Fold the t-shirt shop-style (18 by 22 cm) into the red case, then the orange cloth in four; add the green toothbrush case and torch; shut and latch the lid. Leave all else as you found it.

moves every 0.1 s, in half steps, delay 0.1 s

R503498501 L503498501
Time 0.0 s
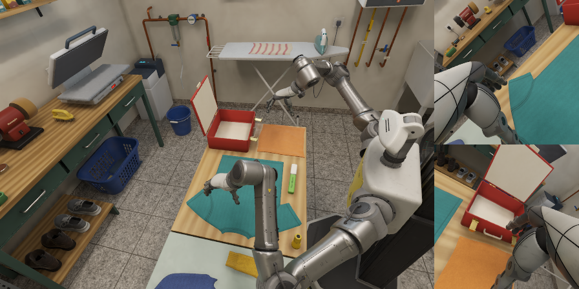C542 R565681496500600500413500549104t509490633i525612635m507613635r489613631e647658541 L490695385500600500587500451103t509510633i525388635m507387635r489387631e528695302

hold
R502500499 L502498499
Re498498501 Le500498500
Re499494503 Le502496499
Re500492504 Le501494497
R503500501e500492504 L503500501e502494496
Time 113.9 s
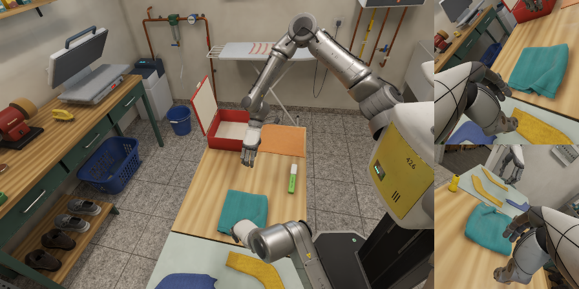C542 R524697433494599488458486410059t512513634i525588635m507588635r489589632e578580484 L510697338500600500558500418039t514477634i525421635m506421635r489421631e569681250

hold
L503500501
L504500502
hold
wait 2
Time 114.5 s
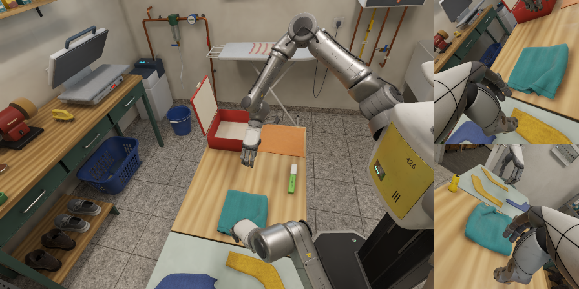C542 R524697433494599488458486410059t512513634i525588635m507588635r489589632e578580484 L510698338500600500558500418039t514477634i525421635m506421635r489421631e569682251

R503498498498502501500
R505500492495506496500e498512508
R510500482490516488500
R514500470482526478500
R518498458474538469500
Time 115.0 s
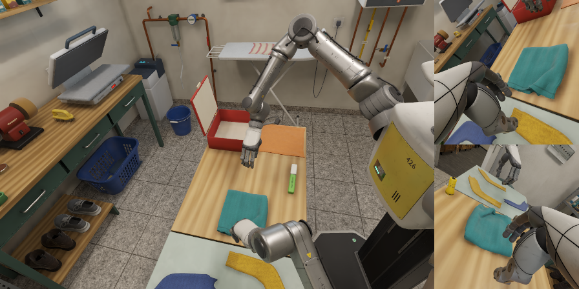C542 R525698431498599484453485413059t512513634i525588635m507588635r489589632e578581485 L510698338500600500558500418039t514477634i525421635m506421635r489421631e569681251

R519494448464548459500
R518490439458558448500
R518484434452568438500e495544522
R511478431443576429500e500548531
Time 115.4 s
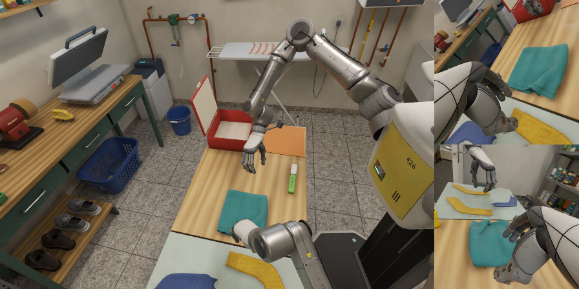C542 R529696420516590459423486438060t512513634i525588635m507589635r489589632e576586487 L510698338500600500558500418039t514477634i525421635m506421635r489421631e569681251

R504472436437582419500e499552529
R494468442432586411500e501552528
R482466452428592401500e504554528
R473468468424594394500e508556531
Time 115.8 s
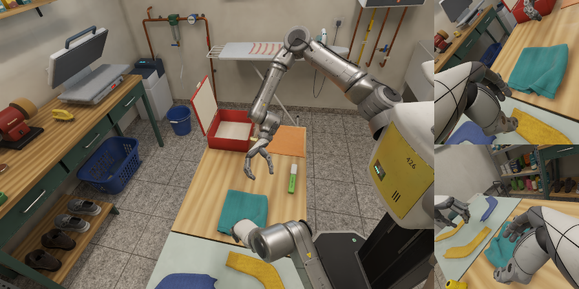C542 R529690404520549415404525491060t512513634i525588635m507589635r489589632e577595493 L510698338500600500558500418039t514477634i525421635m506421635r489421631e569681251

R467474485420596388500e512556530
R466486502417598384500e514556529
R469500515416598383500e515554528
R474512526415596381500e519552526
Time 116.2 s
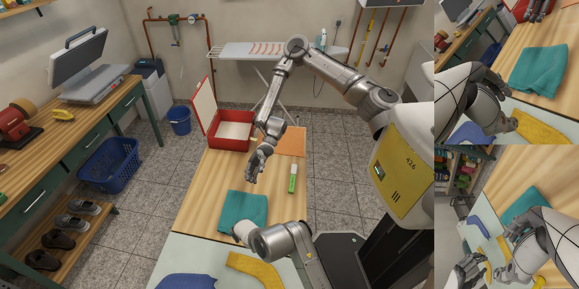C542 R520682400469496405458590510060t512513634i525588635m507589635r489589632e580606499 L510698338500600500558500418039t514477634i525421635m506421635r489421631e569682251

R486524530416594383500
R499532532417590384500
R512536530420586388500
R523536528422584391500
